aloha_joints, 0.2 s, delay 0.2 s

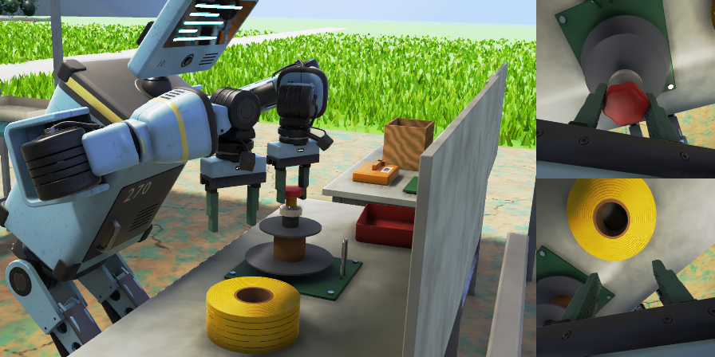R joints 137 52 -86 113 -75 101 -83, 457 -245 995, 0 0 -100, -57 -82 0, 68. L joints 145 16 -99 97 112 -86 48, 468 23 978, 0 0 -100, -51 -86 0, 48. Torso joints 342. Base. Camera 945 -1221 1361, -38 89 -25, 92 40 3
[2.529, 0.287, -1.725, 1.699, 1.954, -1.492, 0.829, 0.44, 2.386, 0.914, -1.494, 1.974, -1.305, 1.770, -1.446, 0.62, 0.342, 0.000, 0.000, 0.000]

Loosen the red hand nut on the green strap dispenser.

[2.633, 0.271, -1.841, 1.702, 2.050, -1.398, 1.729, 0.35, 2.387, 0.916, -1.493, 1.976, -1.304, 1.770, -1.444, 0.62, 0.342, 0.000, 0.000, 0.000]
